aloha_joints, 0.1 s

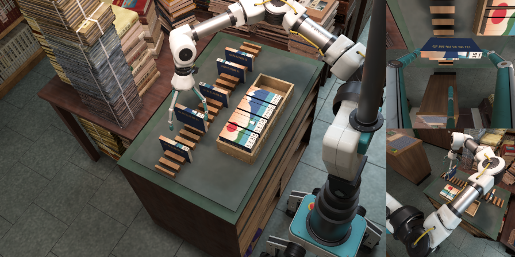R joints 115 18 -109 72 -58 71 78, 620 87 242, 1 30 -95, -86 48 14, 153, tips 0 -87 200, 74 46 200, -64 37 203. Torso joints 274. Base. Camera -18 717 1397, 40 -42 -81, -84 -52 -15
[2.004, 0.317, -1.896, 1.257, -1.012, 1.233, 1.355, 0.87, 0.000, -0.087, 0.200, 0.074, 0.046, 0.200, -0.064, 0.037, 0.203, 0.274, 0.000, 0.000, 0.000]

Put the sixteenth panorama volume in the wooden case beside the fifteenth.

[2.047, 0.512, -1.900, 1.482, -1.045, 1.234, 1.380, 0.79, 0.000, -0.078, 0.202, 0.064, 0.032, 0.203, -0.064, 0.037, 0.203, 0.274, 0.000, 0.000, 0.000]
